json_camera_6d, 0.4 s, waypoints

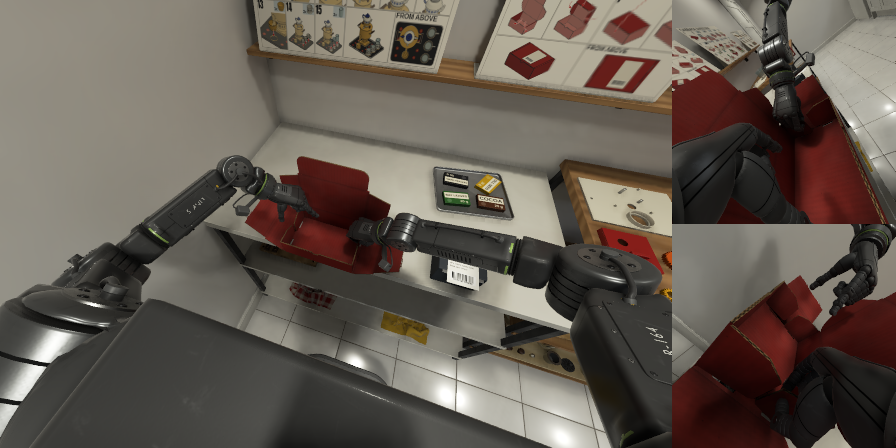R 65 52 702, 2 37 93, -89 -43 18, 0, tips 13 31 90, 16 42 92, 6 38 50, -9 36 47, -18 35 43. L -99 -19 647, 14 56 82, -99 13 9, 59, tips 13 11 103, 13 -86 105, 6 -36 62, -8 -34 55, -18 -33 50. Base. Head 18 55. Camera 1419, 0 -57 -82
{"right": {"position": [0.065, 0.052, 0.702], "rotation": [-0.464, 0.828, -0.316, -0.886, -0.426, 0.183], "gripper": 0.000, "thumb": [0.013, 0.031, 0.090], "index": [0.016, 0.042, 0.092], "middle": [0.006, 0.038, 0.050], "ring": [-0.009, 0.036, 0.047], "little": [-0.018, 0.035, 0.043]}, "left": {"position": [-0.099, -0.019, 0.647], "rotation": [0.056, 0.820, -0.569, -0.988, 0.128, 0.087], "gripper": 0.059, "thumb": [0.013, 0.011, 0.103], "index": [0.013, -0.086, 0.105], "middle": [0.006, -0.036, 0.062], "ring": [-0.008, -0.034, 0.055], "little": [-0.018, -0.033, 0.050]}, "base": [0.000, 0.000, 0.000], "head": [0.314, 0.960]}

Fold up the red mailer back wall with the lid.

{"right": {"position": [0.067, 0.055, 0.707], "rotation": [-0.466, 0.824, -0.324, -0.885, -0.426, 0.189], "gripper": 0.000, "thumb": [0.017, 0.045, 0.082], "index": [0.019, 0.029, 0.083], "middle": [0.005, 0.038, 0.052], "ring": [-0.009, 0.035, 0.047], "little": [-0.018, 0.035, 0.043]}, "left": {"position": [-0.100, -0.019, 0.648], "rotation": [0.057, 0.819, -0.570, -0.988, 0.128, 0.086], "gripper": 0.070, "thumb": [0.013, 0.011, 0.103], "index": [0.017, -0.090, 0.104], "middle": [0.003, -0.067, 0.102], "ring": [-0.010, -0.051, 0.093], "little": [-0.019, -0.041, 0.079]}, "base": [0.000, 0.000, 0.000], "head": [0.313, 0.960]}
